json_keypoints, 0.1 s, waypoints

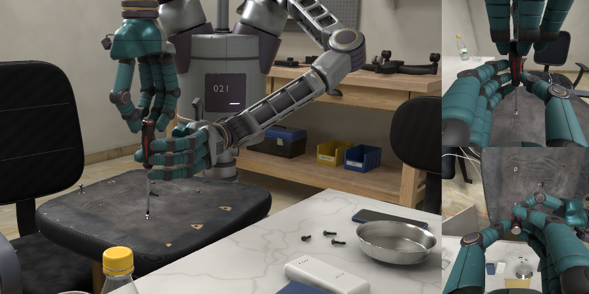R 827 -256 213, 1 1 -100, -78 62 0, 26, tips 0 -26 231, 37 8 232, 0 28 235, -37 20 235. L 827 -239 119, 74 -67 -1, -67 -74 0, 18, tips 0 25 232, 37 -27 235, 0 -21 236, -37 -15 235. Camera 2074 -178 461, -97 8 -25, 8 100 1
{"right": {"points": [826.1, -257.0, 332.6, 845.3, -270.6, 212.7, 809.1, -241.8, 212.6], "thumb": [0.0, -26.4, 231.4], "index": [36.8, 8.3, 231.9], "middle": [0.0, 28.1, 234.6], "ring": [-36.8, 19.6, 234.7]}, "left": {"points": [737.6, -158.5, 119.9, 814.1, -252.9, 118.8, 839.4, -224.7, 118.9], "thumb": [0.0, 25.1, 231.6], "index": [36.8, -26.5, 234.7], "middle": [0.0, -21.2, 235.6], "ring": [-36.8, -15.0, 234.7]}}

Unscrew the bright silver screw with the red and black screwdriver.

{"right": {"points": [821.4, -250.7, 333.2, 830.8, -280.9, 213.2, 812.7, -220.0, 213.2], "thumb": [0.0, -35.7, 231.2], "index": [36.9, 28.7, 234.0], "middle": [0.0, 35.6, 234.6], "ring": [-36.9, 31.7, 234.3]}, "left": {"points": [737.4, -158.7, 119.9, 819.5, -246.9, 118.9, 834.6, -230.0, 118.9], "thumb": [0.0, 21.5, 230.3], "index": [36.9, -23.0, 233.5], "middle": [0.0, -18.2, 234.5], "ring": [-36.9, -12.4, 233.4]}}
